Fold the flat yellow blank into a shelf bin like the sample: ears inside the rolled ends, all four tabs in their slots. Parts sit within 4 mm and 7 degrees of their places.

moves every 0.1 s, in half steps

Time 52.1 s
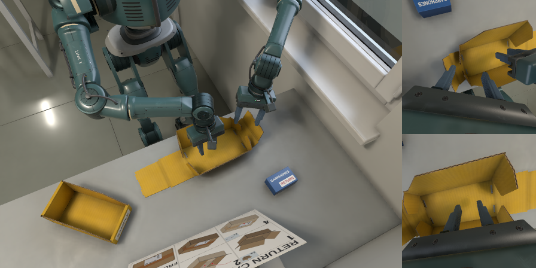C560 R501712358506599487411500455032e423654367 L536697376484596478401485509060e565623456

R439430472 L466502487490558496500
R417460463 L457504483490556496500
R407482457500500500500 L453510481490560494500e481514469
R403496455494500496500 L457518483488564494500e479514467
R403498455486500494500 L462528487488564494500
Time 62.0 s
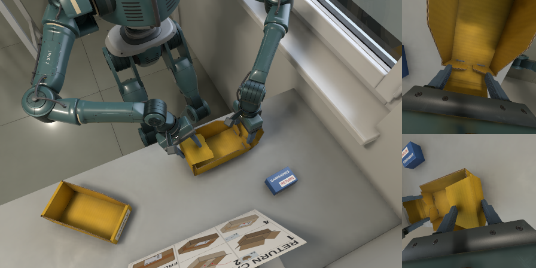C560 R488710356541591492416534458056e391652363 L536715378500600499455501589074e556631444

L494522502502500500486
L494522502
L494520498502500502486
hold
R502502498500500500497 L498522496
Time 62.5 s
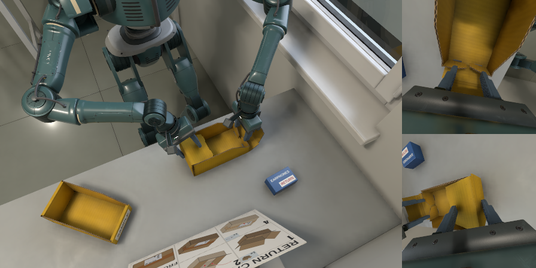C560 R488710356541591492416534458056e391652363 L535715378499600501455499589054e556632443

R502502498500500500496 L500520498
R502502498500500500490
L500520498
R506500500500500498508
hold
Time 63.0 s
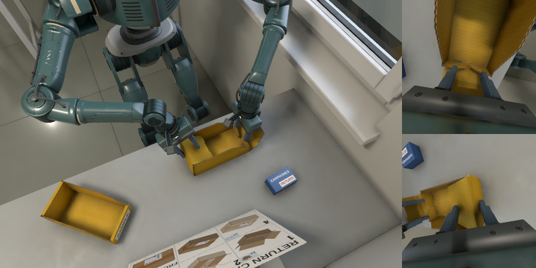C560 R488710356541591491416534458051e391652363 L535715378499600501455499589054e556632443

hold
R502502498502500500500
hold
hold
R506514492498502508497e520494497
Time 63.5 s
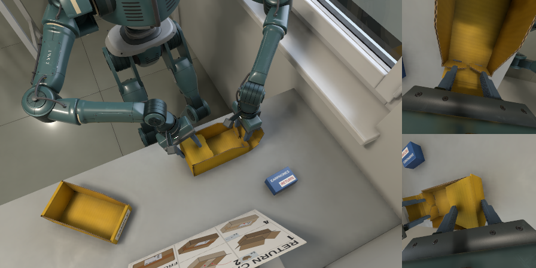C560 R488710356541591492416534458056e391652363 L535715378499600501455499589054e556632443

R508528486495502518490
R504534484493502526487
R500536488491500528490
R496528488491500530490
R492520488491500532490
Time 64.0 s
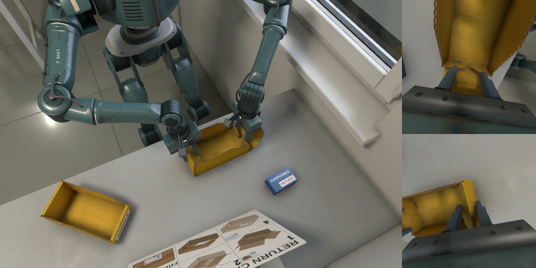C560 R487716353518597485410510457029e402651362 L535715378499600501455499589053e556632443

R492512488489500530490
R492508488487500526490
R490506486488500516490
R492506486490500506490
R494510488494500502490
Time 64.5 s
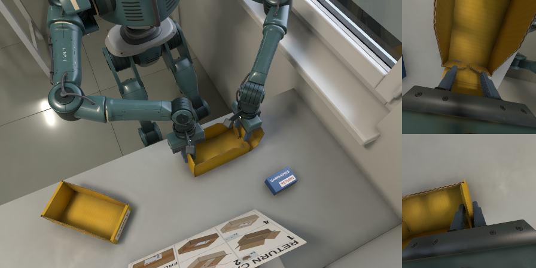C560 R486717351505597477410495457016e410649362 L535715378499600500455499589052e556632443

R496514492
R496526494
R496540494
R496550494498502504494
R498556496
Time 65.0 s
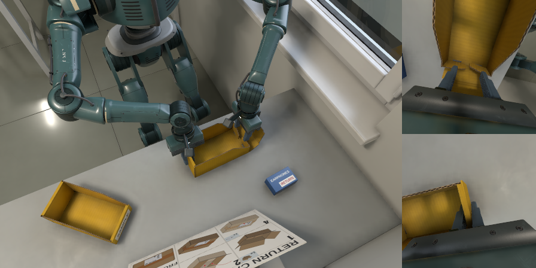C560 R485720350507597477410496457012e409650363 L535715378499600501455499589052e556632443

R498556498
R500552500
R500550500
R500560500
R500560500496500506507
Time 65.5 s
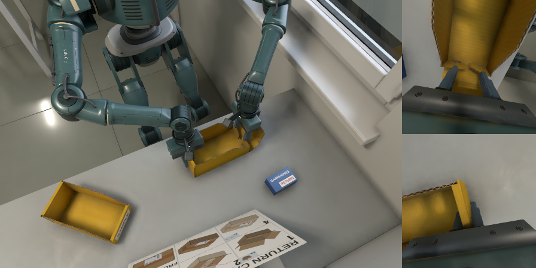C560 R485724350507597478410496457011e409653364 L535715378499600500455500589052e555632443

hold
hold
hold
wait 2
R502554498492500504510 L498488496
R502554498492500504506 L494456494500496500488
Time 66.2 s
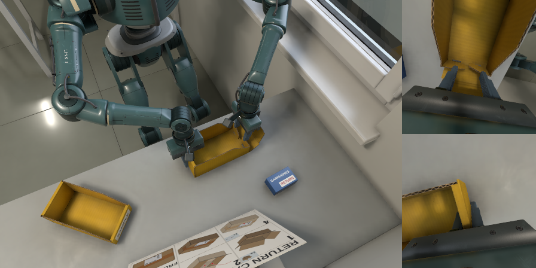C560 R485725350506598480410497456015e410653364 L535715378499600501455499589052e556632443

L500432492500474508500
L514434494501448518500
L538452497503430524500
R500550494 L558472500503420528500
R498542490488500502500 L570492504503416530500
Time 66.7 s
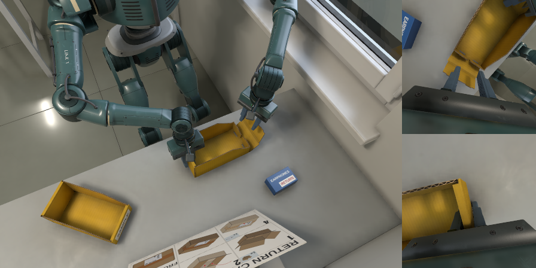C560 R485725351506598480410496456017e410653364 L540700378485599497420490559040e561627450

R496532486 L574504508501414530500e536512555
R494528484 L572510510501414530500e534512557
R496526486 L566514510501416530500e530512557
R496526488 L554528508503416530500
L538540503503420530500
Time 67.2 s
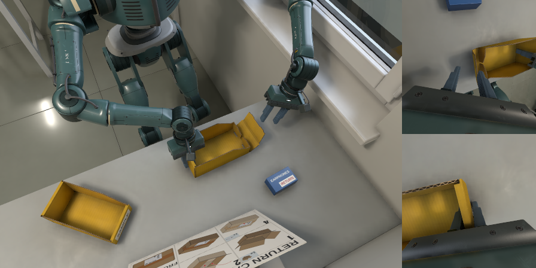C560 R485725350505597478411495455017e410653364 L557702381469592478407465487040e570631465

L516552496501440522500
L496554488502466514512
L479542479502488512500
L469524475502498514518
L457508473498502516500
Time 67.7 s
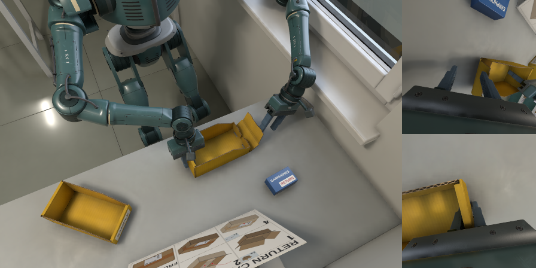C560 R485724350505597477411494455017e410652364 L555713379463587469421452461058e569638465

L449500470494502516494
L441502466494502514500
L439506464498502510487
L443508466502504508500
L453508473508506504504
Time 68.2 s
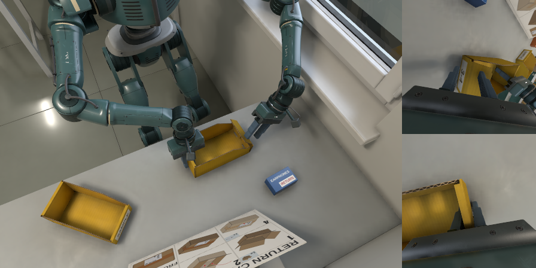C560 R485724350505597477411494455017e410652364 L541713371452581467426442464044e565642458

L467514477514506496500
L476522483520508489500
L488528490525508479497
L494530494529506473488
L500532498531506471500
